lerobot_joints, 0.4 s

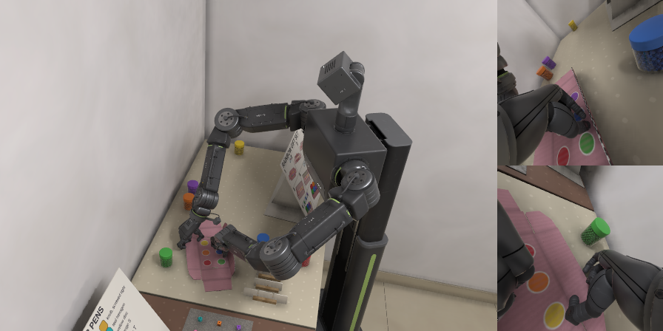R joints 79 24 -123 85 47 -38 72, 526 -86 11, -16 -6 -99, 93 32 -17, 29, tips 13 11 90, 13 69 91, 5 37 63, -8 34 56, -18 33 50. L joints 65 25 -107 90 84 -29 -28, 419 -22 14, 0 -1 -100, -3 100 -1, 1, tips 13 -29 105, 13 -48 105, 6 -37 62, -8 -34 56, -18 -33 50. Torso joints 778. Base. Camera 696 1204 1335, -22 -78 -59, -97 23 6
{"right_j1.pos": 78.7, "right_j2.pos": 24.4, "right_j3.pos": -123.1, "right_j4.pos": 85.1, "right_j5.pos": 46.9, "right_j6.pos": -38.0, "right_j7.pos": 72.1, "right_grip.pos": 36, "right_thumb_x.pos": 13.0, "right_thumb_y.pos": 11.2, "right_thumb_z.pos": 90.4, "right_index_x.pos": 12.8, "right_index_y.pos": 68.6, "right_index_z.pos": 91.3, "right_middle_x.pos": 4.9, "right_middle_y.pos": 36.7, "right_middle_z.pos": 62.8, "right_ring_x.pos": -8.5, "right_ring_y.pos": 33.6, "right_ring_z.pos": 56.0, "right_little_x.pos": -17.6, "right_little_y.pos": 32.9, "right_little_z.pos": 50.3, "left_j1.pos": 65.1, "left_j2.pos": 25.1, "left_j3.pos": -106.8, "left_j4.pos": 89.6, "left_j5.pos": 83.7, "left_j6.pos": -29.1, "left_j7.pos": -28.0, "left_grip.pos": 1, "left_thumb_x.pos": 12.9, "left_thumb_y.pos": -28.9, "left_thumb_z.pos": 104.5, "left_index_x.pos": 13.4, "left_index_y.pos": -47.8, "left_index_z.pos": 105.4, "left_middle_x.pos": 5.5, "left_middle_y.pos": -37.0, "left_middle_z.pos": 62.0, "left_ring_x.pos": -8.1, "left_ring_y.pos": -34.0, "left_ring_z.pos": 55.5, "left_little_x.pos": -18.3, "left_little_y.pos": -33.2, "left_little_z.pos": 49.8, "t1.pos": 778.4, "forward.pos": 0.0, "left.pos": 0.0, "turn_left.pos": 0.0}

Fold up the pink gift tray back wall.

{"right_j1.pos": 79.0, "right_j2.pos": 24.8, "right_j3.pos": -123.3, "right_j4.pos": 86.2, "right_j5.pos": 47.3, "right_j6.pos": -38.0, "right_j7.pos": 71.7, "right_grip.pos": 34, "right_thumb_x.pos": 13.1, "right_thumb_y.pos": 11.0, "right_thumb_z.pos": 90.2, "right_index_x.pos": 13.4, "right_index_y.pos": 66.4, "right_index_z.pos": 91.2, "right_middle_x.pos": 4.9, "right_middle_y.pos": 36.7, "right_middle_z.pos": 62.8, "right_ring_x.pos": -8.6, "right_ring_y.pos": 34.4, "right_ring_z.pos": 55.4, "right_little_x.pos": -18.1, "right_little_y.pos": 32.9, "right_little_z.pos": 50.3, "left_j1.pos": 64.4, "left_j2.pos": 24.5, "left_j3.pos": -106.9, "left_j4.pos": 88.0, "left_j5.pos": 84.3, "left_j6.pos": -28.7, "left_j7.pos": -29.2, "left_grip.pos": 4, "left_thumb_x.pos": 12.7, "left_thumb_y.pos": -31.8, "left_thumb_z.pos": 104.5, "left_index_x.pos": 11.4, "left_index_y.pos": -57.5, "left_index_z.pos": 106.4, "left_middle_x.pos": 5.5, "left_middle_y.pos": -36.9, "left_middle_z.pos": 62.0, "left_ring_x.pos": -8.1, "left_ring_y.pos": -34.0, "left_ring_z.pos": 55.6, "left_little_x.pos": -18.2, "left_little_y.pos": -33.2, "left_little_z.pos": 49.9, "t1.pos": 777.7, "forward.pos": -0.1, "left.pos": 0.1, "turn_left.pos": 0.0}
